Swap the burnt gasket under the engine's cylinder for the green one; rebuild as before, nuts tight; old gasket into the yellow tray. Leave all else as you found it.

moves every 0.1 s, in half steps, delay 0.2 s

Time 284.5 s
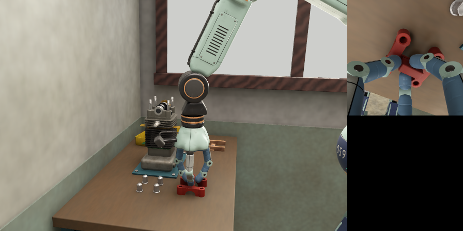C515 R512594446500600500518500598014t500486647i513507647m486508647e557457446

Rt500504497i492496495m507496496
Rt500506496i488493493m511494494
Rt500508496m511494494
hold
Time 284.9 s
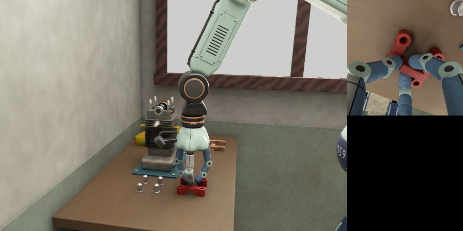C515 R512594446500600500518500598012t500488646i512507646m487507646e557457446

R500496500t500507497
R500494500
R500490500
R500486500
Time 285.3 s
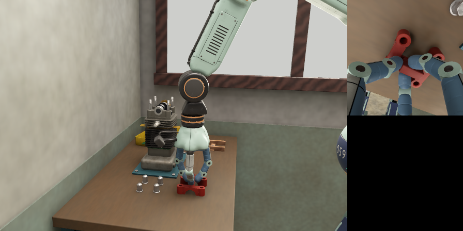C515 R512593446500600500518500598011t500488646i512506646m487507646e557457446

R500480500
R500476500
R500470500
R500468500
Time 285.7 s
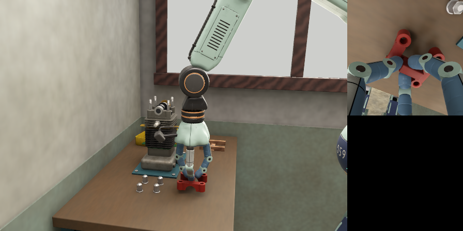C515 R512589446500600500518500598011t500488646i512506646m487507646e559454446

R500480500
R500494500
hold
hold
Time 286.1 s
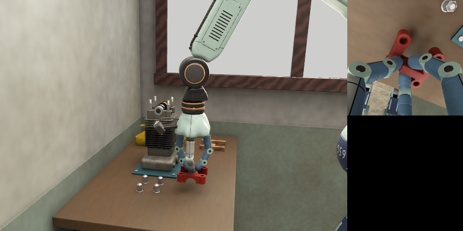C515 R512585446500600500518500598011t500488646i512506646m487507646e561451446

R498482504
R495466507i489496495m511496495
R495452510
R495446510
R494434511
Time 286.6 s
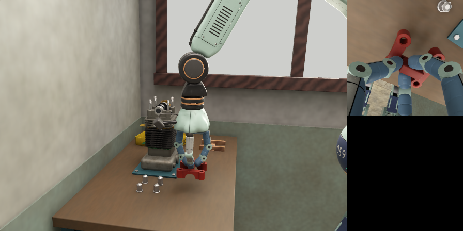C515 R511580447500600500518500598011t500488646i512507646m487507646e564447447

R492424515501502499500
R491416516
R491412516
R489412521501500499500
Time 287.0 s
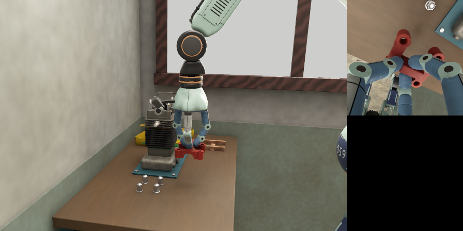C515 R510565450500600500519500598011t500489646i512507646m487508646e571438448

R486410526
R481418536
R475424547
R467442559
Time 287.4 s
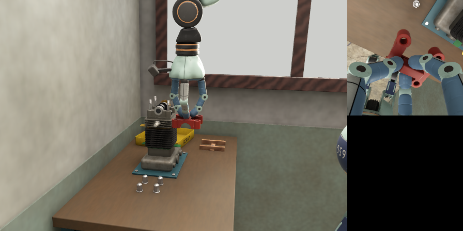C515 R507545455500600501519499598011t500489646i512507646m487508646e578431450

R461460570501502499500
R459480574
R459494574
R464500567
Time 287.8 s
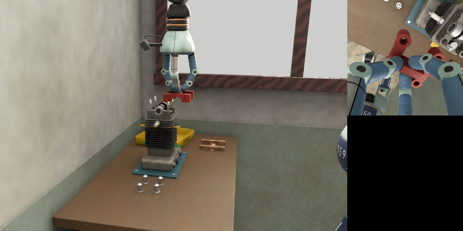C515 R500533469501600501520499598011t500489646i512507646m487508646e575434456

R470502559
R476504548
R479506540
R483508529
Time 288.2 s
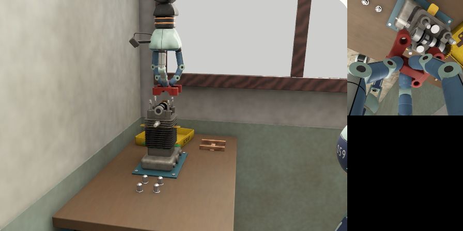C515 R492533483501600501520499598011t500489646i512507646m487508646e570441462

R487508522
R494504511
Rt500505497i488495494m512496494
hold
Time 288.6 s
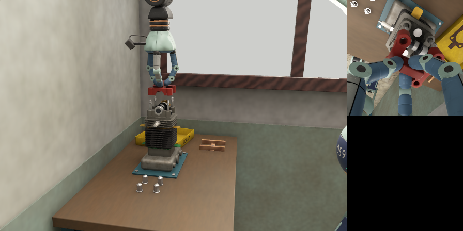C515 R489535489501600501520499598011t500489646i512507646m487508646e567445465

hold
R499506499504500502500
R500512497507500502500
R500514497
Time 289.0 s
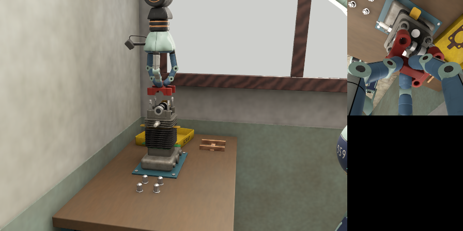C515 R489535489501600502520498598011t500489645i512507646m487508646e567445465

R500512500501502499500
R500512500
R500512500500500500500
R500512500
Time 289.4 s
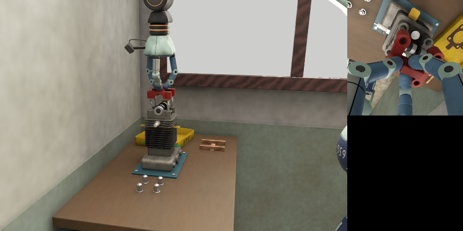C515 R489538489501600505520495598011t500489645i512507646m487508646e567446464

R500512500
R500510500
R500510500
R500512500
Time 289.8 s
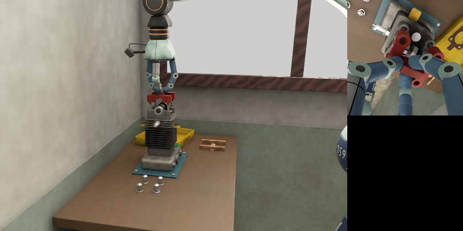C515 R489541489501600505520495598011t500489645i512507646m487508646e566446464

R500514500
R500516500
R500516500
R500514500
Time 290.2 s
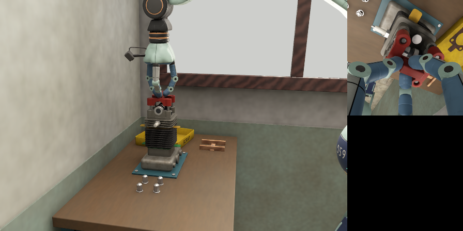C515 R489544489501600505520495598011t500489645i512507646m487508646e565448464

R500510500
R500506500
hold
hold
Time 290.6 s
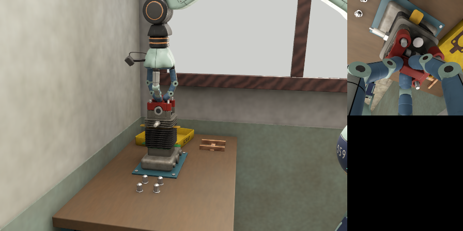C515 R489547489501600505520495598011t500489645i512507646m487508646e565449465

Rt500503499i490497496m509496496
Rt500501500i497499499m503499499
Rt500499500i501500500m499501500
Rt500497500i503502500m497502500
R500500500t500495500i504503500m496503500
Rt500492500i506504499m494504500
Ri505503500m496502501
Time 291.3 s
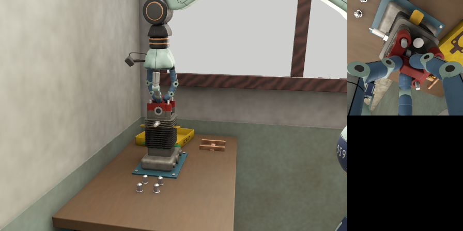C515 R489547489501600505520495598017t500485646i515508647m485509646e565449465

Rm498500500
Rt500498500
Rt500499501
R500498500t500499501
R500496500
R500492500
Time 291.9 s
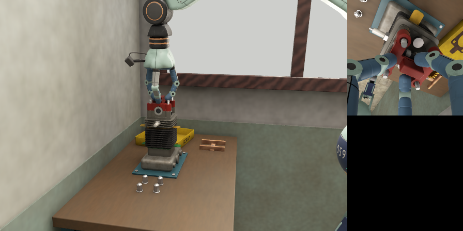C515 R489547489501600505520495598028t500478646i519511647m481511646e565448465

R500488500
R500482500
R500476500
R500474500
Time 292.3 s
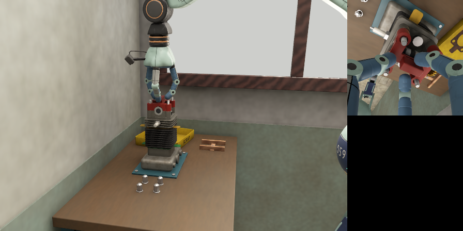C515 R489545489501600505520495598028t500478647i519511647m481511646e565447464

R500484500
hold
hold
R499480493496494501500
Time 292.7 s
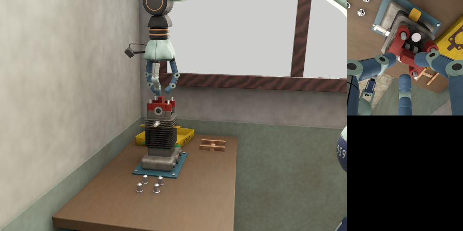C515 R489540489501600505520495598028t500478647i519511647m481511646e566446464

R500462482490484501500t500504498i496497498m504498498
R501470456492464500500t500502500i498499500m502499500
R500490428497444500500t500503499i496498499m503498499
R497498409500432500500t500505498i494496497m506497497
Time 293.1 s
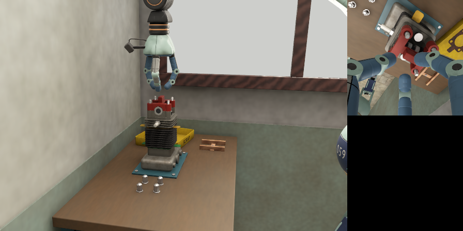C515 R489535485500600500511500599025t500480646i518510646m482510646e568444463

R497502404500428500500t500499501i501500501m499501501
R498510402499426499500t500498501i502501501
R500518404499424499500
R499540415499424499500m499501501
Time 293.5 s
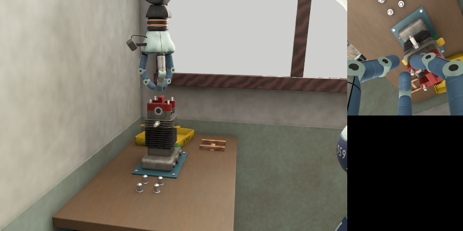C515 R488535465500600501460499592019t500482646i515508645m485509645e569441453

R500562428499424499500
R500580449497426500500
R499592466497424500500
R499598484500424500500
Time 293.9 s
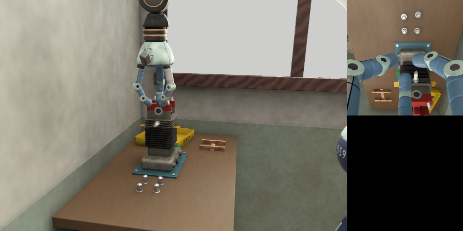C515 R488546448500600500416500555024t500480646i517510646m483510647e565445447

R500598494500424500500
R501598499497424500500
R500594500497430500500
R499584501500450500500
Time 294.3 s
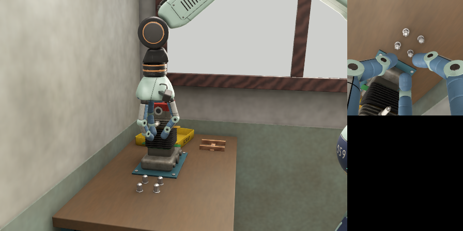C515 R488567444501600500400501500024t500480646i517510646m483510647e558456445

R500572500501472501500
R503556500500488503500
R501542501499496501500
R500522500
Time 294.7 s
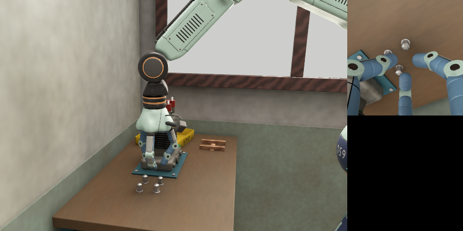C515 R488585445500600500405500468024t500480646i517510646m483510647e553466445

hold
hold
hold
R500518500
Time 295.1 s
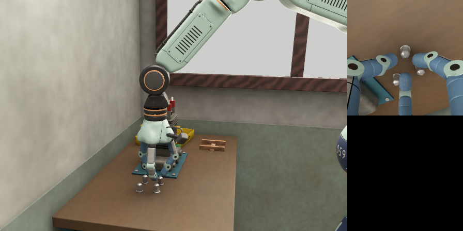C515 R488589445500600500406500467024t500480646i517510646m483510647e552468445

R500536497
R500542497500498500500
R500532500
R501520501
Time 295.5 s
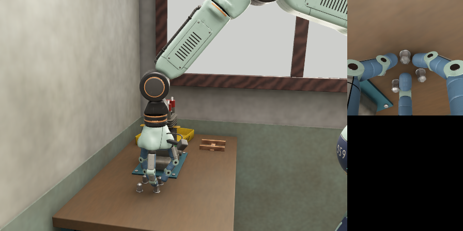C515 R488595444500600500406500467024t500480646i517510646m483510647e551472445

R500506500
hold
hold
Rt500505500i496498500m504497500
hold
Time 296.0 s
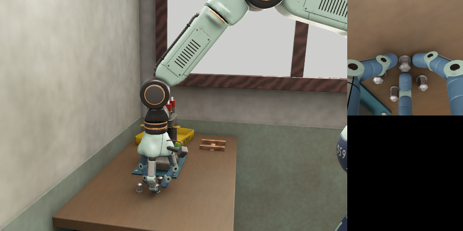C515 R488598444500600500406500466024t500480646i517510646m483510647e550474445

Rt500505500m504497500
Rt500505500i496498500m505497500
Rt500505500i496498500m505497500
Rt500505500i496498500m505497500
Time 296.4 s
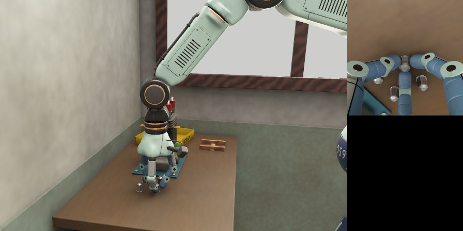C515 R488598444500600500406500466014t500486647i513508646m487507647e550474445

Rt500501500i499499500m502499499
Rt500504497i494496496m507496495
Rt500508495i489493493m512493492
Rt500511494i486492492m514491491
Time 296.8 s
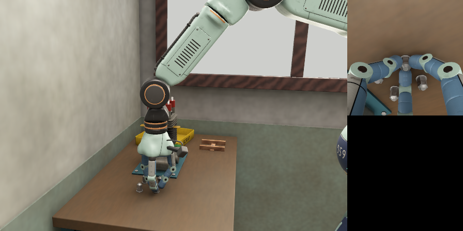C515 R488598444500600500406500466011t500487647i512507647m489507647e550474445

R500498500m513492492
R500494500t500507496i492496495m509494495
R500490500
R500484500
